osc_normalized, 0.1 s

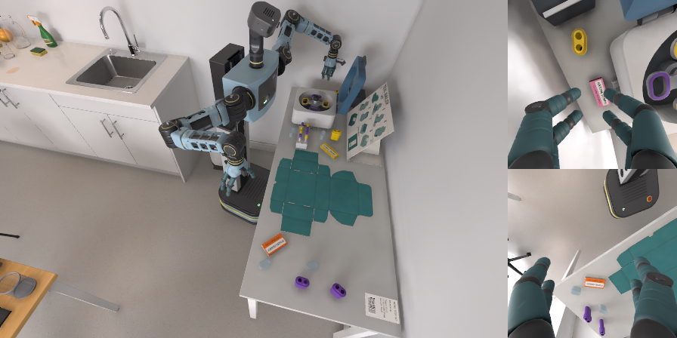R 217 -471 272, 0 0 -100, 34 94 0, 112, tips 19 -66 131, 19 66 131, -19 66 131, -19 -66 131. L 263 614 171, 0 1 -100, -10 -100 -1, 30, tips 18 23 131, 19 -23 131, -19 -23 131, -19 23 131. Base. Camera 553 -943 1094, -30 54 -79, 88 48 -1

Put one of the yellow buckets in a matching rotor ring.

[0.000, 0.000, 0.000, 0.000, 0.000, 0.000, -1.00, 0.000, 0.000, 0.000, 0.000, 0.000, 0.000, 0.000, 0.000, 0.000, 0.000, 0.000, 0.000, 0.054, 0.016, -0.045, 0.000, 0.000, 0.000, 0.33, 0.000, 0.022, 0.000, 0.000, -0.022, 0.000, 0.000, -0.022, 0.000, 0.000, 0.027, -0.002, 0.001, 0.002, 0.000]
